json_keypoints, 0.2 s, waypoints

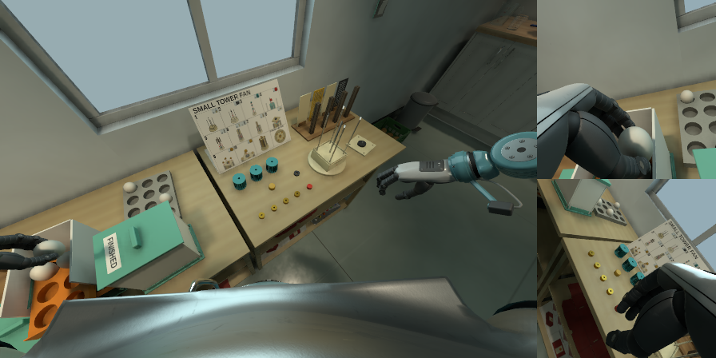R 340 -353 253, 3 2 -100, 51 86 3, 25, tips 15 27 125, 21 67 125, 5 67 125. L 241 510 241, 33 -14 -93, -56 -82 -8, 35, tips 15 -20 124, 22 -71 125, 4 -70 125. Base. Head -3 55. Camera 110 -4 674, 57 -3 -82, -5 -100 0
{"right": {"points": [337.0, -355.7, 372.7, 328.7, -372.6, 252.1, 351.6, -333.5, 253.6], "thumb": [14.7, 26.6, 124.7], "index": [20.9, 66.6, 125.3], "middle": [4.5, 67.3, 124.9]}, "left": {"points": [201.2, 526.6, 352.7, 225.8, 487.0, 238.8, 256.8, 532.5, 243.1], "thumb": [14.9, -20.2, 124.4], "index": [21.5, -70.9, 125.3], "middle": [4.0, -70.1, 125.1]}, "base": [0.0, 0.0, 0.000], "head": [-0.054, 0.958]}

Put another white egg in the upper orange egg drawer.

{"right": {"points": [337.2, -355.7, 372.8, 328.9, -372.7, 252.1, 351.9, -333.4, 253.6], "thumb": [14.8, 26.4, 123.9], "index": [20.8, 66.7, 125.2], "middle": [4.6, 67.3, 124.9]}, "left": {"points": [169.1, 523.4, 338.5, 200.0, 492.0, 225.0, 220.5, 527.2, 228.2], "thumb": [16.1, -32.0, 122.5], "index": [21.0, -62.2, 123.6], "middle": [4.1, -67.3, 124.4]}, "base": [-0.2, 0.2, 0.000]}
